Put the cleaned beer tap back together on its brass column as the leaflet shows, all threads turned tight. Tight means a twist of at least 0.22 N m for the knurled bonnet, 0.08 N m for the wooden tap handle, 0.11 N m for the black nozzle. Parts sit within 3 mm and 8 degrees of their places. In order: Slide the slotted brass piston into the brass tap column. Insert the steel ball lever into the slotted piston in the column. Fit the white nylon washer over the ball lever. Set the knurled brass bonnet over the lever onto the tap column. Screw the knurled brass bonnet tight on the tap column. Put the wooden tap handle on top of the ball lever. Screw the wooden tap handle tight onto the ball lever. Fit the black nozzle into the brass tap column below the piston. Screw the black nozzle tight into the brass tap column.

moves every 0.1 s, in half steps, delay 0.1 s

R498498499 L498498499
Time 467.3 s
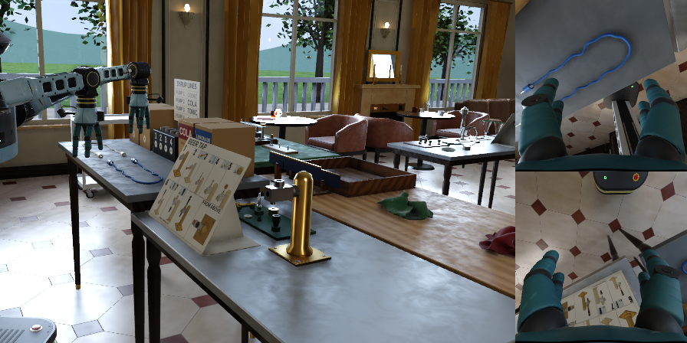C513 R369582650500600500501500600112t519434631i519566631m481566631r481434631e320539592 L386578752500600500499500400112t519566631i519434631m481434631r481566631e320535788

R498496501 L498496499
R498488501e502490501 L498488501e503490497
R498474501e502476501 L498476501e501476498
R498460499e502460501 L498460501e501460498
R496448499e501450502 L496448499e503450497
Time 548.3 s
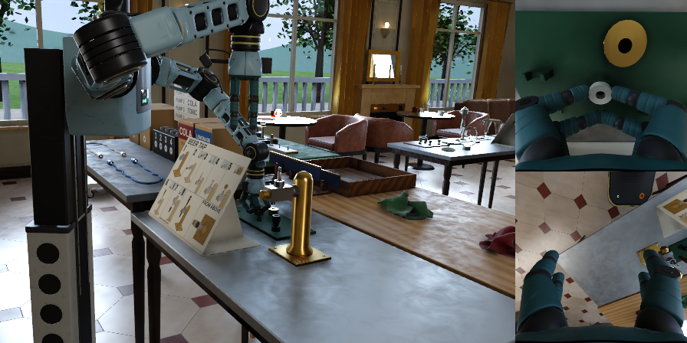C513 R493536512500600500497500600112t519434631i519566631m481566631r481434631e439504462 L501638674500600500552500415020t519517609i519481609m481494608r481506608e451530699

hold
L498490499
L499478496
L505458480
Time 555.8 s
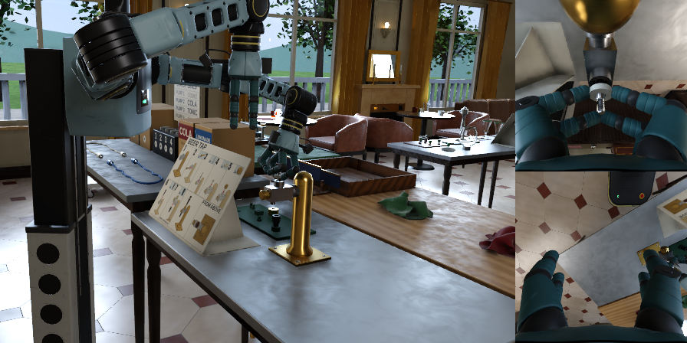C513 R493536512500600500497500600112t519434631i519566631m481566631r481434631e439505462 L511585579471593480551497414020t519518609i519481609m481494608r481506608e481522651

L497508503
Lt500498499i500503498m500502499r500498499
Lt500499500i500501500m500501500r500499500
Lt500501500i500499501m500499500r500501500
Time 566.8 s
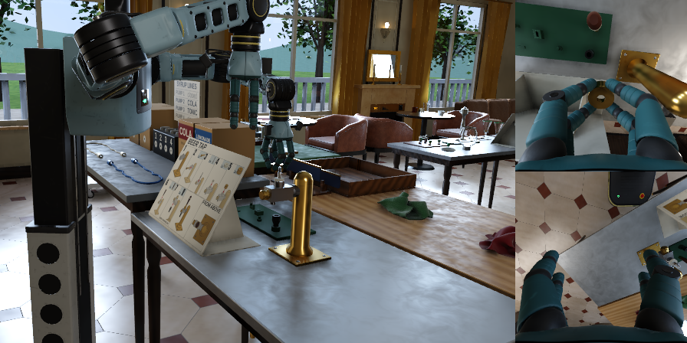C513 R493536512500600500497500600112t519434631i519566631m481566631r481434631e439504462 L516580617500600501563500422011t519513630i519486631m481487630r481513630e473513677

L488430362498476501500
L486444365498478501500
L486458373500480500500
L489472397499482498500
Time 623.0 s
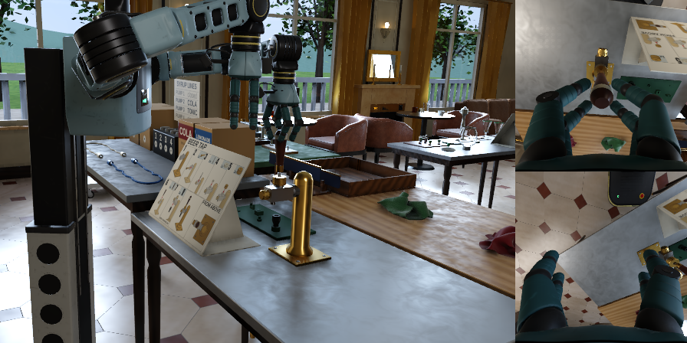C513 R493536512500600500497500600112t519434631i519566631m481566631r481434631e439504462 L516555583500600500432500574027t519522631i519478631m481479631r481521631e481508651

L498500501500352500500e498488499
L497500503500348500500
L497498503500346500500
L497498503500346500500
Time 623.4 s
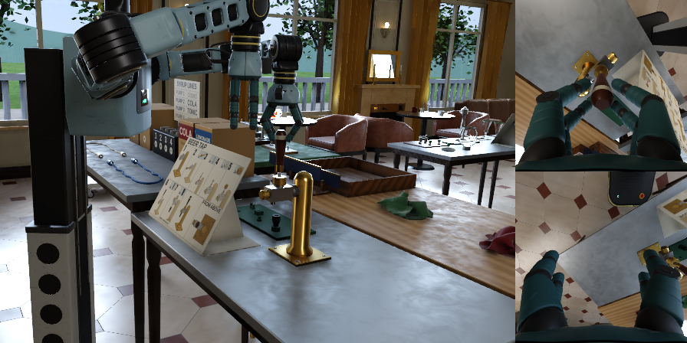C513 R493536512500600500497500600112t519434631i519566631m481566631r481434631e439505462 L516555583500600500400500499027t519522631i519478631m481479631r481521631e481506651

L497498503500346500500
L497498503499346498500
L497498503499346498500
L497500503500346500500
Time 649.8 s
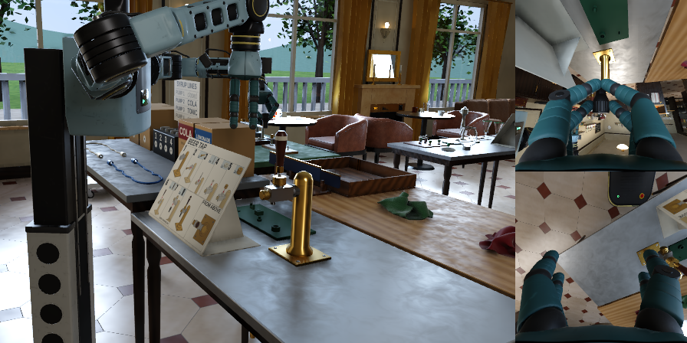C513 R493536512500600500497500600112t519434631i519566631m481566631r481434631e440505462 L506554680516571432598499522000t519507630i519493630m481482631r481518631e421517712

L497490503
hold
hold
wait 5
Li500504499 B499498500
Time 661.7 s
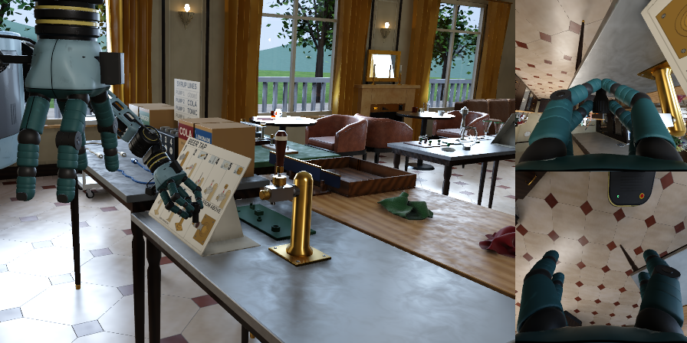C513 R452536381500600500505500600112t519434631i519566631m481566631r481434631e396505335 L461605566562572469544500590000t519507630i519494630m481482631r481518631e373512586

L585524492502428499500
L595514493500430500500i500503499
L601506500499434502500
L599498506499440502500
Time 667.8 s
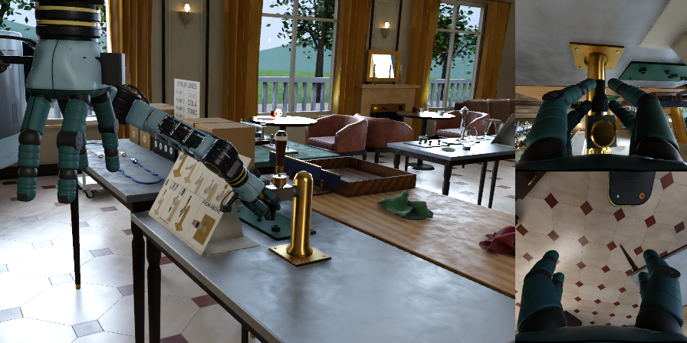C513 R452536381500600500505500600112t519434631i519566631m481566631r481434631e395505335 L509604578555571544439498579026t519522632i519480631m481478631r481522631e411537578

Li500496500
Lm500499500
L498500501501500498500
L496504501509498487500
L494508500518498474500
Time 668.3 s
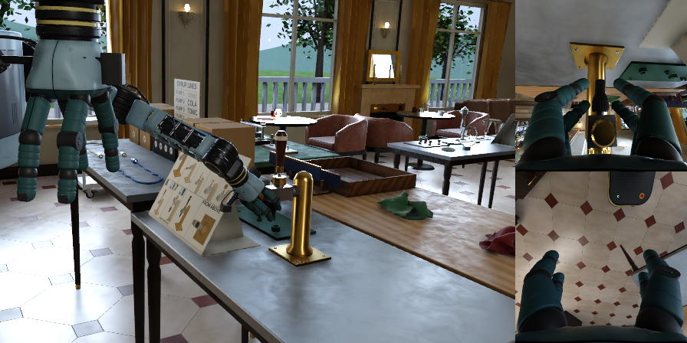C513 R452536381500600500505500600112t519434631i519566631m481566631r481434631e395505335 L509604578555570544439498579032t519524631i519476631m481476631r481524631e411538578

L493510498526498466500
L493512498529498461500
L493512496530498459500
L493512498530498459500
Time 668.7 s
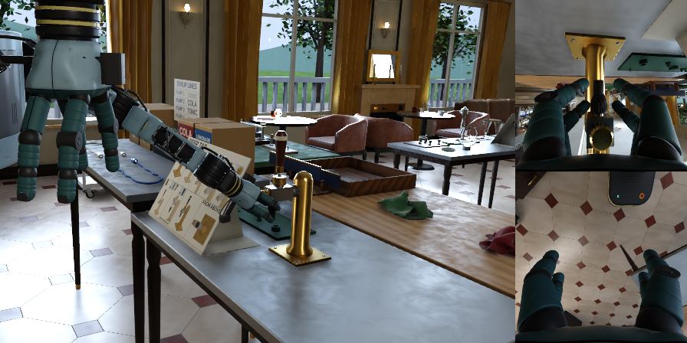C513 R452536381500600500505500600112t519434631i519566631m481566631r481434631e395505335 L509605578566553554437498578032t519524631i519476631m481476631r481524631e410542576

L496510499530498459500
L498508501530498459500
L500508500532500458500
L501508502530500459500
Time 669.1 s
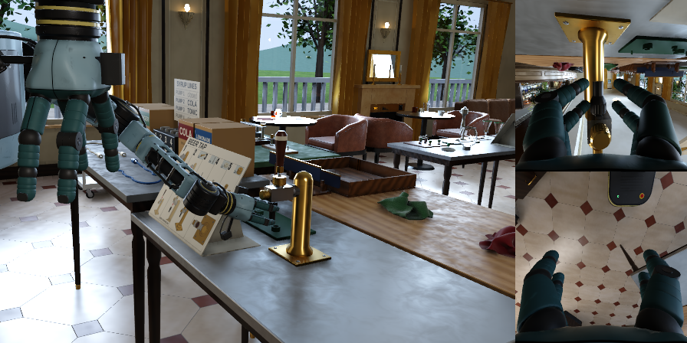C513 R452536381500600500505500600112t519434631i519566631m481566631r481434631e395505335 L509607579574526562436499577032t519524631i519476631m481476631r481524631e411550572

L496504509521500471500
L491502519
L492498525e502496501
L498498530
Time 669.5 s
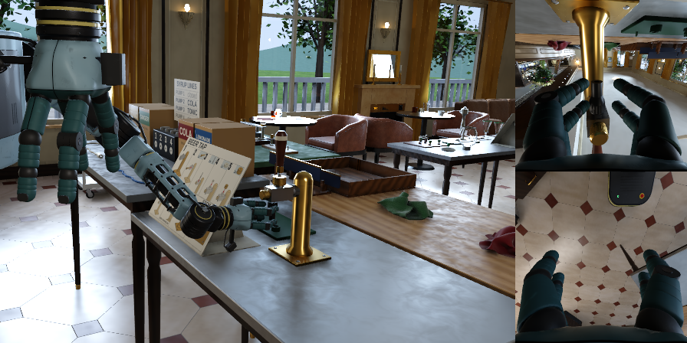C513 R452536380500600500505500600112t519434631i519566631m481566631r481434631e395504335 L509607580577508563436500577032t519524631i519476631m481473632r481524631e412554569

L505498534m500505499
L510500537m500508499
L513500540m500510498
L513500540i500506499m500513498
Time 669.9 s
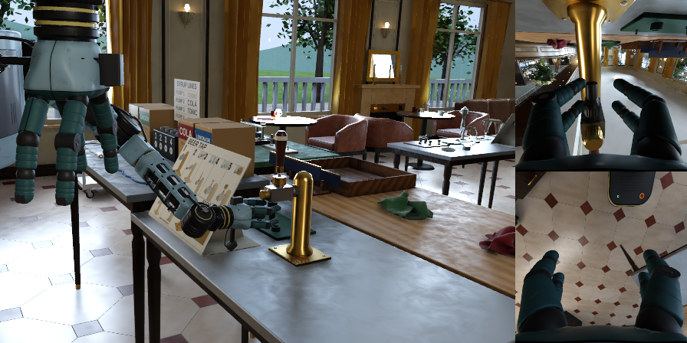C513 R452537380500600500505500600112t519434631i519566631m481566631r481434631e395504335 L510607583577507563437500578038t519524631i519471632m481468632r481524631e413553568

L512500536i500508499m500514498
L516498527i500508498m500515497
L538498486i500508498m500516497
L560498445i500508498m500516497
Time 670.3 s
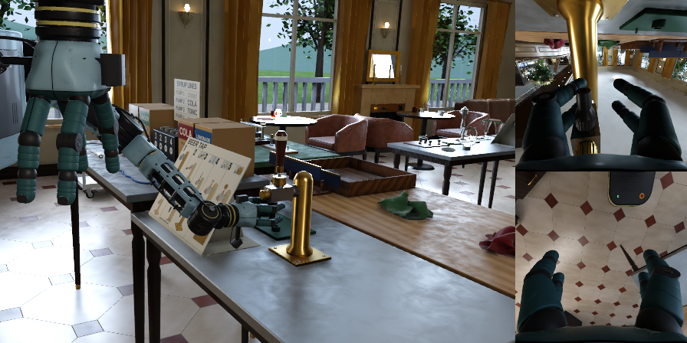C513 R452537380500600500505500600112t519434631i519566631m481566631r481434631e395504335 L513607587577507564436500577034t519524631i519474631m481472632r481524631e415554567

L546500432i500504500m500512498
L517498448500500500500i500499501m500498501
L486498471i500496501m500493502
L472498481m500492502
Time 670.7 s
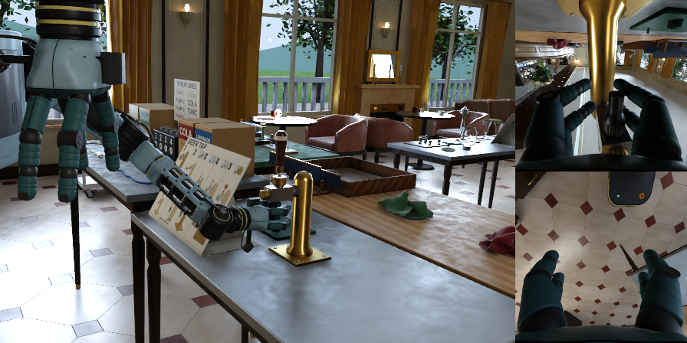C513 R453536381500600500505500600112t519434631i519566631m481566631r481434631e395504335 L519607580576507564436500577030t519525631i519479631m481483630r481528632e418556562

L466498480m500494501r500495499
L463498479t500498499r500493498
L466496480r500492498
L470498481r500491498
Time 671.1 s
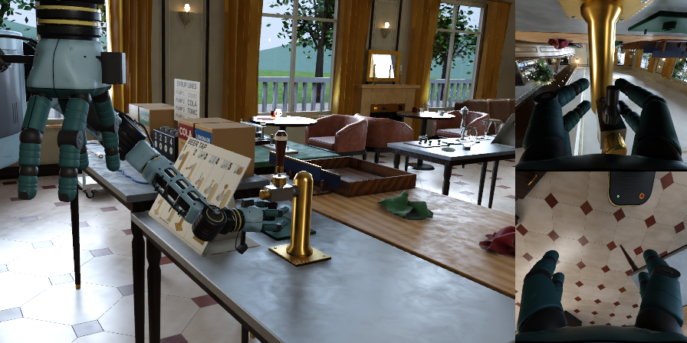C513 R452536381500600500505500600112t519434631i519566631m481566631r481434631e395504335 L514607577577507564436500577035t519527631i519476631m481476631r481530632e415556564

L472498487t500495499i500504499m500505499r500492498
L475498492t500493498i500510497m500511497r500487496
L481498499t500490497i500515495m500516495r500482495
Lt500502501i500497501m500496501r500497500
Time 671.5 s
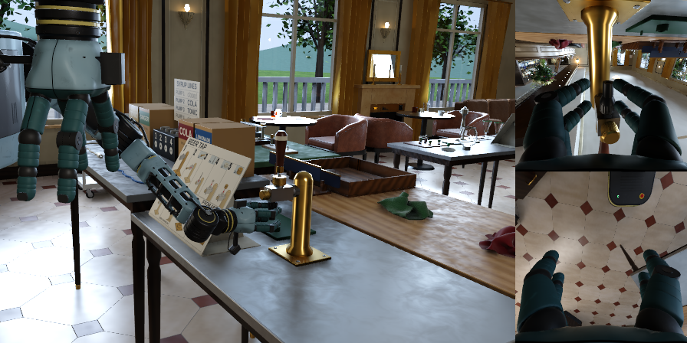C513 R452536380500600500505500600112t519434631i519566631m481566631r481434631e395504335 L510607575577507564436500577024t519521630i519481630m481482630r481524630e413555566

hold
L498498501r500505502
hold
Lm500498500
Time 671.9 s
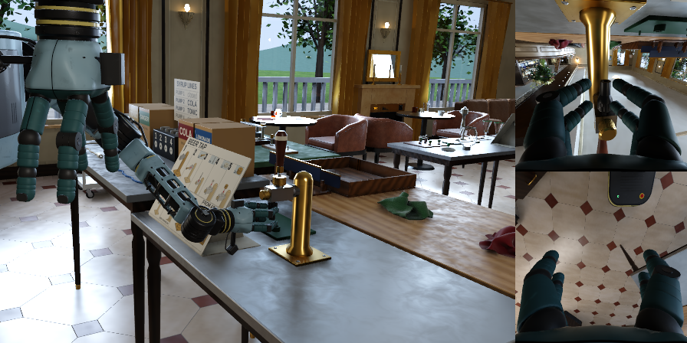C513 R452536380500600500505500600112t519434631i519566631m481566631r481434631e395504335 L510607576577507564436500577030t519524631i519478631m481477631r481523631e413555566

L495498512
L487498530
L487498543e494484516
L491498544
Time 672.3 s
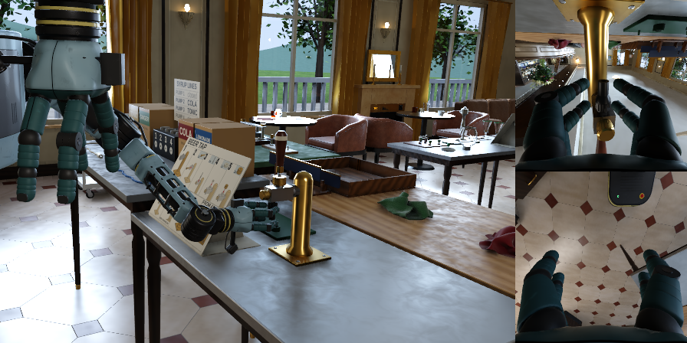C513 R452536380500600500505500600112t519434631i519566631m481566631r481434631e395504335 L509607579577507564436500577032t519524631i519477631m481476631r481524631e412554568

L502498537
L508498537
L512498538m500508499
L513498540m500511499
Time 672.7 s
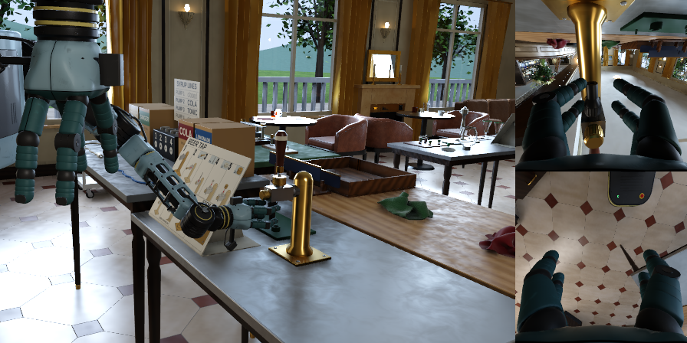C513 R452537380500600500505500600112t519434631i519566631m481566631r481434631e395504335 L510607583577507563437500577037t519524631i519471632m481468632r481524631e413553569

L510500539i500507499m500512498
L509498535i500508499m500514498
L524498506i500508499m500515498
L554498461i500509499m500517497
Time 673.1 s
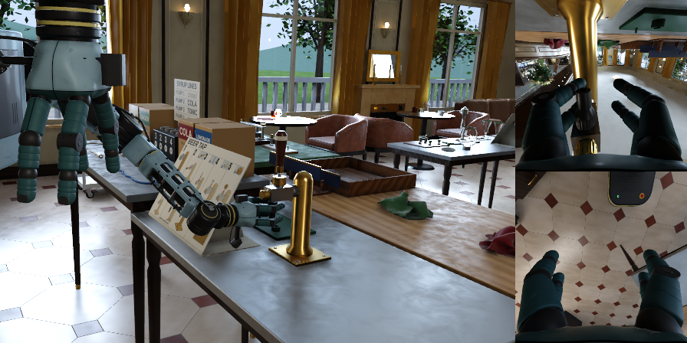C513 R453537380500600500505500600112t519434631i519566631m481566631r481434631e395504335 L513607587577507564436500577036t519524631i519472632m481469632r481524631e414553568

L556500433i500507499m500515497
L535500437i500501500m500504499
L499500459i500497500m500495501
L477498475m500492501
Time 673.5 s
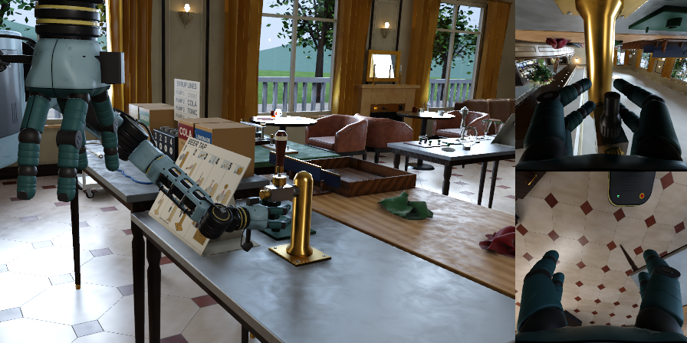C513 R452536381500600500505500600112t519434631i519566631m481566631r481434631e395504335 L520607580576507564436500576029t519524631i519479631m481484630r481526631e419556562

L466498480m500493501r500496499
L463496479
L466496480t500498499r500493498
L470498479r500492498
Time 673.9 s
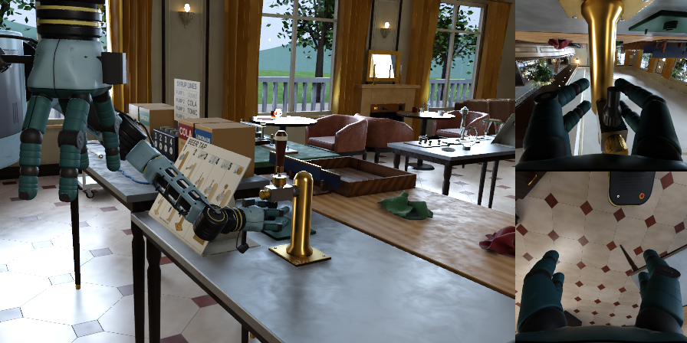C513 R452536381500600500505500600112t519434631i519566631m481566631r481434631e395504335 L515607578577507564436500577034t519526632i519476631m481477631r481529632e416556564

L471498483t500496499r500490498
L472498489r500489498
L473496507r500488497
L475496532t499500500r500489497
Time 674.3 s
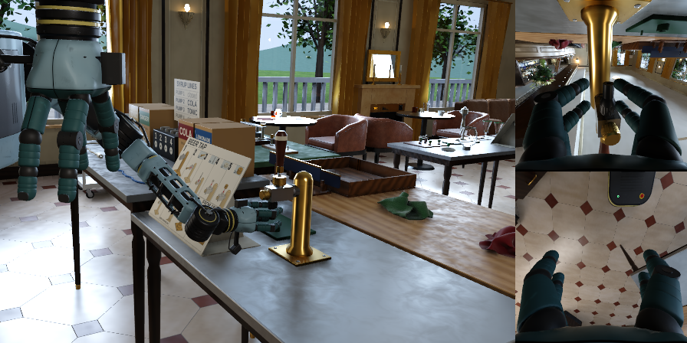C513 R452536381500600500505500600112t519434631i519566631m481566631r481434631e395504335 L511607576577507564436500577031t519523631i519476631m481476631r481526631e413555566

L481498545t500501500r500492498
L491498544r500501501e497486513
L500498537r500505502
L507498535m500504500r500506502
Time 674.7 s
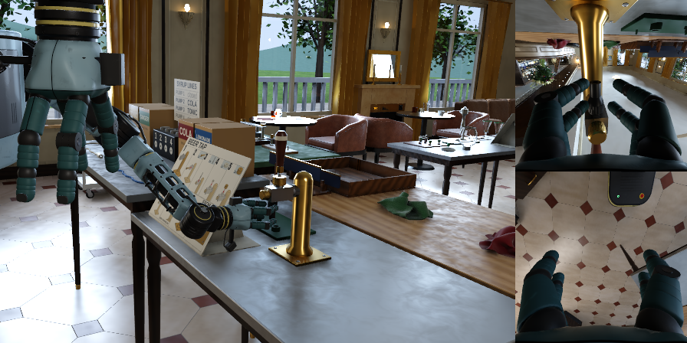C513 R452536380500600500505500600112t519434631i519566631m481566631r481434631e395504335 L508607581577507563437500577032t519524631i519475631m481471631r481519630e412553569

L512500538m500508499
L513500540i500505500m500511499
L512500538m500512498
L510498537i500507499m500514498
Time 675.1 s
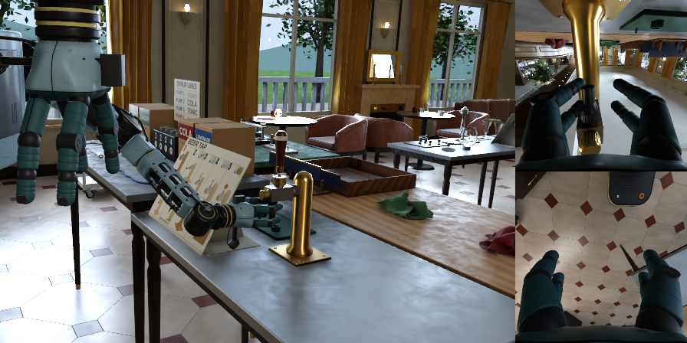C513 R453537380500600500505500600112t519434631i519566631m481566631r481434631e395504335 L512607586577507563436500577036t519524631i519472632m481468632r481523631e413553568

L525498508i500508499m500515498
L552498461m500516498
L556500431i500507499m500514497
L534498435i500501500m500504499
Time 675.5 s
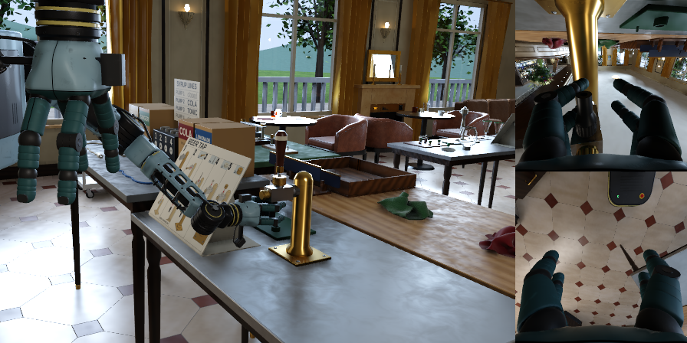C513 R452536381500600500505500600112t519434631i519566631m481566631r481434631e395504335 L517607585576507564436500577030t519524631i519478631m481481631r481524631e418555563

L501498458i500498500m500495501
L477498477i500497500m500493501
L466498480m500494501r500496499
L461498479t500499500r500494498
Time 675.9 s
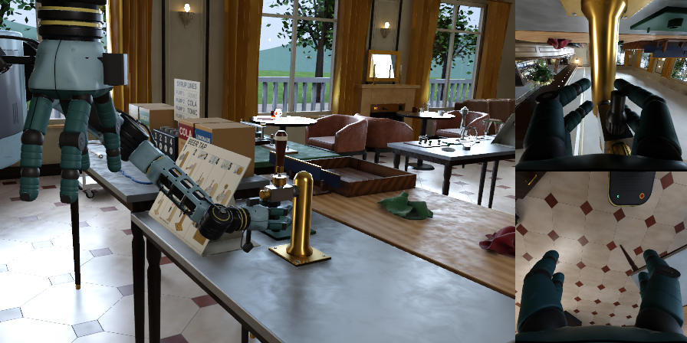C513 R453536381500600500505500600112t519434631i519566631m481566631r481434631e395504335 L518607579577507564436500577032t519525631i519477631m481479631r481529632e417556563

L465496478m500498500r500493498
L470498479r500492498
L471498483t500497499
L472498489r500489497
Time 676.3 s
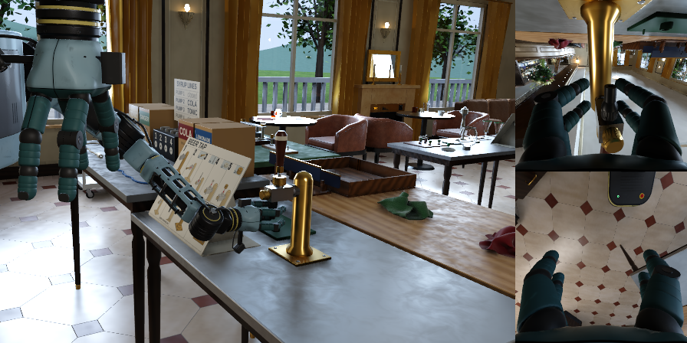C513 R452536381500600500505500600112t519434631i519566631m481566631r481434631e395504335 L513607577577507564436500577034t519526631i519476631m481476631r481530632e415556565

L476496496t500497499r500488497
Lt500499500r500489497
Lt500500501r500492498
Lr500495499
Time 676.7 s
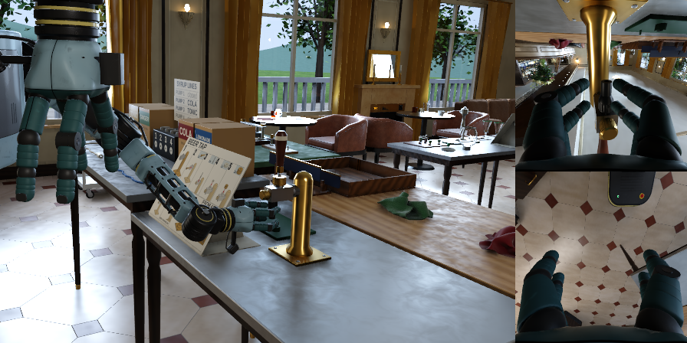C513 R452536380500600500505500600112t519434631i519566631m481566631r481434631e395504335 L510606576577507564436500577031t519523631i519476631m481476631r481521630e413555567

Lt500501500r500497500
Lr500499500
L499498502r500500501
L500498515r500501501
L502500531r500502501
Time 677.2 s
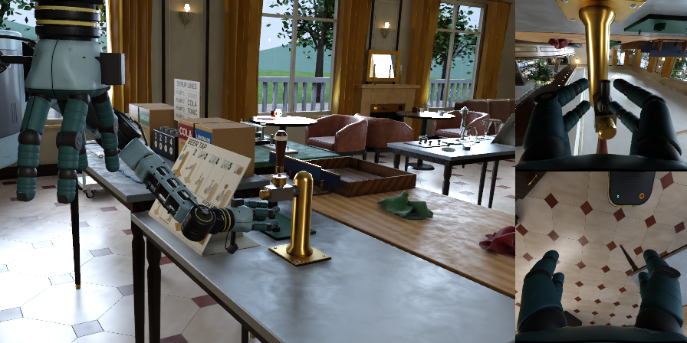C513 R452536380500600500505500600112t519434631i519566631m481566631r481434631e395504335 L510606576577507564436500577032t519524631i519476631m481476631r481519630e413555567

L501500541r500503501
L497500542r500503501
L496498540r500503500
L500498537e504490507
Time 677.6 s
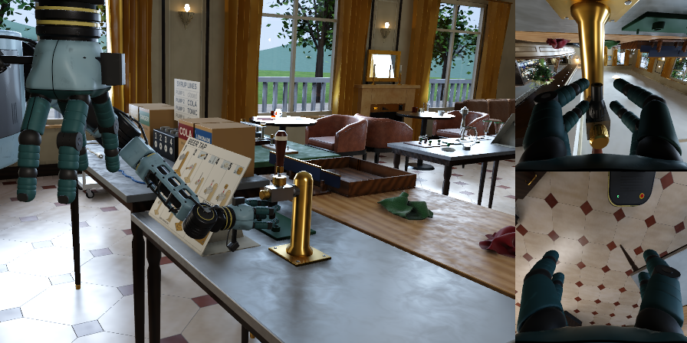C513 R452536380500600500505500600112t519434631i519566631m481566631r481434631e395504335 L510607582577507564436500577032t519524631i519476631m481472631r481522631e412554568

L504498536m500506500r500502500
L507498535m500509499
L507498533i500505499m500510499
L513498525m500512498
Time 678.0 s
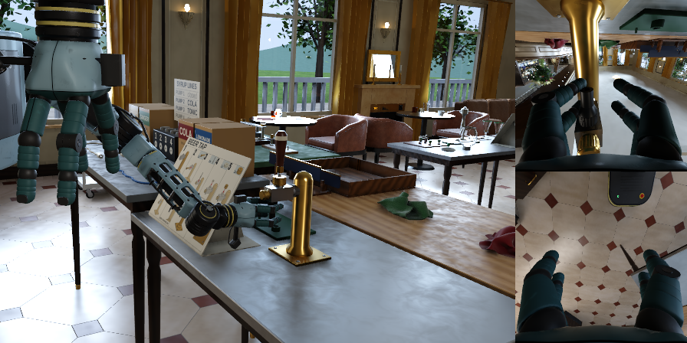C513 R452537380500600500505500600112t519434631i519566631m481566631r481434631e395505335 L512607586577507563436500577036t519524631i519472631m481469632r481524631e413553568

L536498488i500506499m500513498
L557500449499500498500i500506500m500515498
L540500435498508499500
L504500447500518500500i500499500m500499500
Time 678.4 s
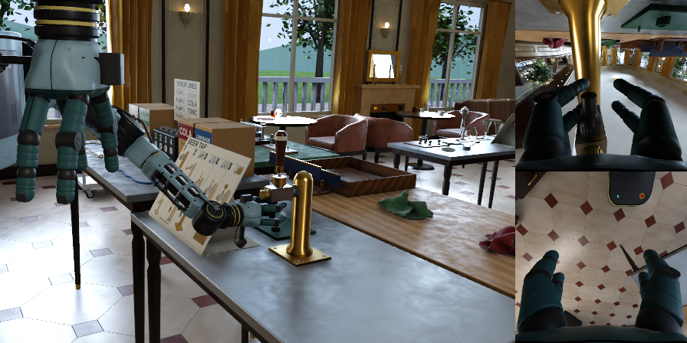C513 R452536381500600500505500600112t519434631i519566631m481566631r481434631e395505335 L518607584577506564436500577031t519524631i519478631m481480630r481524631e418556563

L471496469500526500500i500498500m500495501
L455496485500532500500m500494501
L453496502500536500500r500497499
L460496513500536500500r500496499
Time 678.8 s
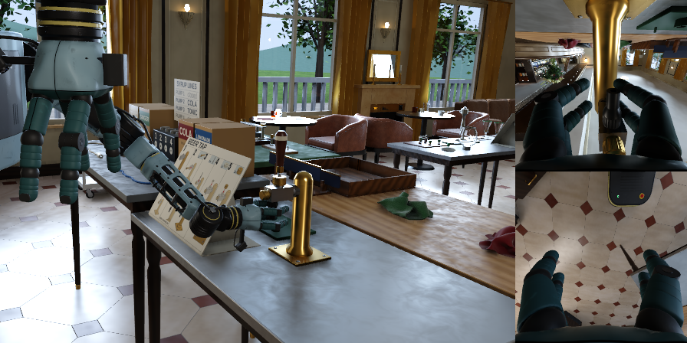C513 R452536381500600500505500600112t519434631i519566631m481566631r481434631e395505335 L515606578585507552448500585032t519525631i519476631m481477631r481527632e412552570

L473496516500530500500r500495499
L485496512500522500500r500498500
L494498508500514500500
L497500503r500501500
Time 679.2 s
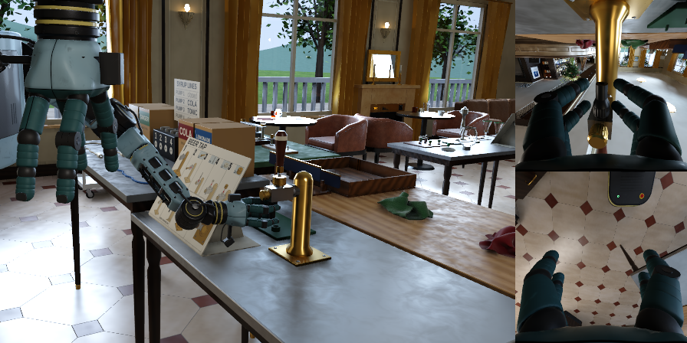C513 R452536380500600500505500600112t519434631i519566631m481566631r481434631e395505335 L511606580592507538462500593032t519524631i519476631m481476631r481523631e408548574

hold
hold
hold
hold
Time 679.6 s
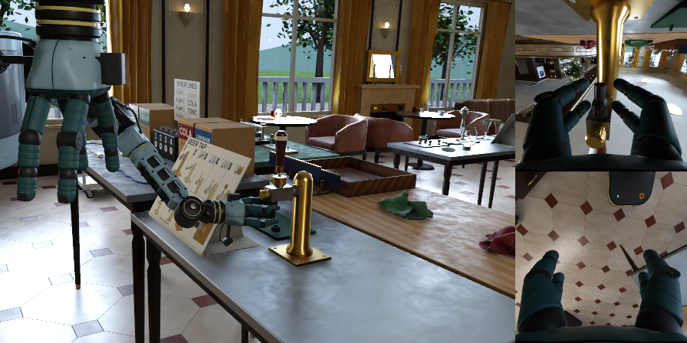C513 R452536381500600500505500600112t519434631i519566631m481566631r481434631e395505335 L511606580593507536464500593032t519524631i519476631m481476631r481524631e408548575

hold
L500496500
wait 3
Lt500495500i500506500m500506500r500495500
L498498499t500488500i500512500m500512500r500489500
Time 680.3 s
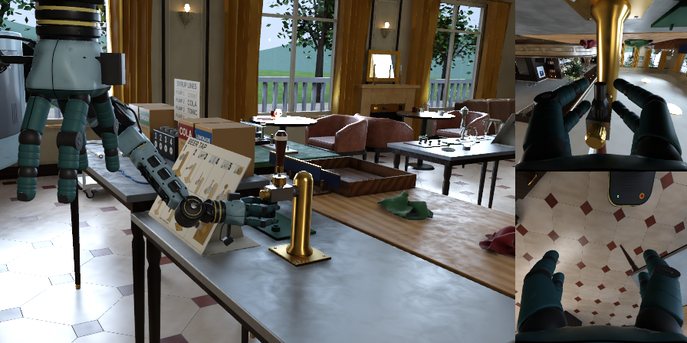C513 R452536381500600500505500600112t519434631i519566631m481566631r481434631e395505335 L511606580593507536464500593032t519524631i519476631m481476631r481524631e408547575

Lm500512500r500489500
Lt500501500i500501500m500502499r500499500
Lt500500498i500504497m500508496r500494497
Lt500494496i500513493m500517492r500485493
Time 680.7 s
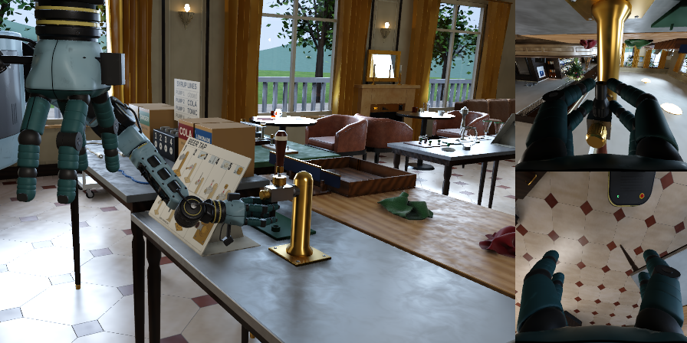C513 R452536380500600500505500600112t519434631i519566631m481566631r481434631e395505335 L511606580593507536464500593017t519517631i519484631m481481632r481519632e408547575

L498498501500498500500t500489495i500518491m500522490r500480491
L498498499500486500500
L498498499500472500500t500493497
L499498496499460498500
